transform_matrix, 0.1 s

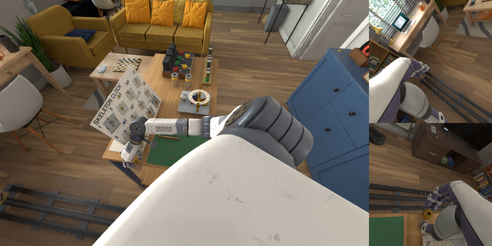R 455 -107 15, 0 0 -100, 1 100 0, 31, tips 15 24 124, 24 70 125, 6 70 125, -10 40 66, -21 40 59. L 539 151 493, 0 0 -100, -100 0 0, 96, tips 15 12 123, 21 -106 124, 4 -106 125, -13 -107 122, -28 -104 102. Base. Head -52 55. Camera 95 -57 737, 36 -45 -82, -78 -62 0
right matrix: -1.000 0.013 0.001 0.455 0.013 1.000 -0.002 -0.107 -0.001 -0.002 -1.000 0.015; gripper: 0.031; thumb: 0.015 0.024 0.124; index: 0.024 0.070 0.125; middle: 0.006 0.070 0.125; ring: -0.010 0.040 0.066; little: -0.021 0.040 0.059
left matrix: 0.000 -1.000 0.000 0.539 -1.000 0.000 0.000 0.151 0.000 0.000 -1.000 0.493; gripper: 0.096; thumb: 0.015 0.012 0.123; index: 0.021 -0.106 0.124; middle: 0.004 -0.106 0.125; ring: -0.013 -0.107 0.122; little: -0.028 -0.104 0.102
base: 0.000 0.000 0.000
head: -0.901 0.959

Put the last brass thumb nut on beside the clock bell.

right matrix: -1.000 0.013 0.001 0.455 0.013 1.000 -0.002 -0.107 -0.001 -0.002 -1.000 0.016; gripper: 0.025; thumb: 0.015 0.029 0.124; index: 0.024 0.065 0.125; middle: 0.006 0.065 0.125; little: -0.021 0.040 0.060
